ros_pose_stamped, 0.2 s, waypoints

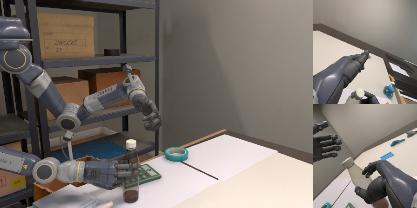R 482 392 116, -2 96 -26, 99 6 14, 40, tips 25 24 123, 24 80 125, 7 78 125, -10 43 56, -22 42 51. L 496 405 259, 33 -83 -45, -94 -34 -6, 0, tips 65 -95 80, 23 -78 104, 5 -81 110, -13 -76 105, -32 -66 90. Camera 1083 -56 499, -71 67 -24, 68 73 0
right_pose: {position: {x: 0.4824, y: 0.3922, z: 0.1163}, orientation: {x: -0.512, y: -0.607, z: -0.455, w: 0.402}}
right_gripper: {position: 0.0397}
right_thumb: {thumb_x: 0.0252, thumb_y: 0.0244, thumb_z: 0.1231}
right_index: {index_x: 0.0240, index_y: 0.0803, index_z: 0.1254}
right_middle: {middle_x: 0.0069, middle_y: 0.0779, middle_z: 0.1252}
right_ring: {ring_x: -0.0099, ring_y: 0.0430, ring_z: 0.0562}
right_little: {little_x: -0.0221, little_y: 0.0420, little_z: 0.0510}
left_pose: {position: {x: 0.4961, y: 0.4050, z: 0.2588}, orientation: {x: 0.687, y: -0.505, z: 0.442, w: 0.279}}
left_gripper: {position: 0.0000}
left_thumb: {thumb_x: 0.0645, thumb_y: -0.0954, thumb_z: 0.0798}
left_index: {index_x: 0.0232, index_y: -0.0777, index_z: 0.1040}
left_middle: {middle_x: 0.0051, middle_y: -0.0808, middle_z: 0.1099}
left_ring: {ring_x: -0.0133, ring_y: -0.0756, ring_z: 0.1046}
left_little: {little_x: -0.0318, little_y: -0.0664, little_z: 0.0899}

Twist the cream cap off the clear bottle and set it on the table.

right_pose: {position: {x: 0.4804, y: 0.3907, z: 0.0998}, orientation: {x: -0.523, y: -0.609, z: -0.441, w: 0.402}}
right_gripper: {position: 0.0248}
right_thumb: {thumb_x: 0.0226, thumb_y: 0.0725, thumb_z: 0.0972}
right_index: {index_x: 0.0208, index_y: 0.0473, index_z: 0.1161}
right_middle: {middle_x: 0.0052, middle_y: 0.0486, middle_z: 0.1136}
right_ring: {ring_x: -0.0100, ring_y: 0.0428, ring_z: 0.0560}
right_little: {little_x: -0.0216, little_y: 0.0416, little_z: 0.0510}
left_pose: {position: {x: 0.4914, y: 0.4107, z: 0.2506}, orientation: {x: 0.673, y: -0.557, z: 0.389, w: 0.291}}
left_gripper: {position: 0.0005}
left_thumb: {thumb_x: 0.0640, thumb_y: -0.0957, thumb_z: 0.0796}
left_index: {index_x: 0.0233, index_y: -0.0773, index_z: 0.1035}
left_middle: {middle_x: 0.0051, middle_y: -0.0803, middle_z: 0.1092}
left_ring: {ring_x: -0.0133, ring_y: -0.0758, ring_z: 0.1047}
left_little: {little_x: -0.0315, little_y: -0.0660, little_z: 0.0891}
